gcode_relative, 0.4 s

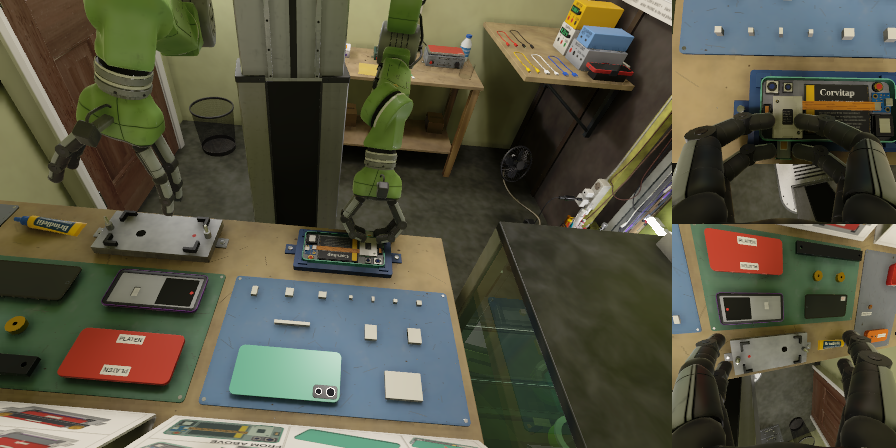R 354 -276 202, 6 -33 -94, -19 -93 31, 126, tips 18 -74 147, 18 74 147, -18 74 147, -18 -74 147. L 330 126 18, 44 -9 -89, -21 -98 0, 18, tips 18 17 131, 18 -17 131, -18 -16 130, -18 17 131. Base. Camera 797 -47 550, -69 15 -71, 14 99 7

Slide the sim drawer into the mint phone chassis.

T2 G91 G1 X-10.5 Y1.8 Z-0.9 A0.6 B3.0 C0.1 S18.4
T2 M100 (middle) 0.0 -1.2 0.9
